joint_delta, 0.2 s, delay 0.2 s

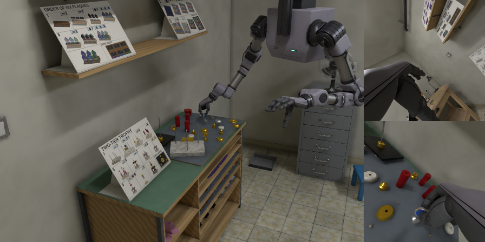R joints -42 41 77 -20 -21 99, 175 -610 98, 0 1 -100, 66 -75 -1, 0, tips 15 40 123, 21 54 125, 5 54 125, -12 41 57, -27 39 52. L joints -30 12 136 0 -20 0, 420 286 427, 76 4 -65, -65 20 -73, 96, tips 15 12 123, 26 -105 124, 5 -106 125, -16 -106 122, -40 -102 103. Torso joints 681. Base. Camera 1437 1214 975, -47 -80 -38, -85 52 -4

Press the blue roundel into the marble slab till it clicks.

R488514522489524476500t505534482i498481490m500484491r500502499l500502498 B500500500
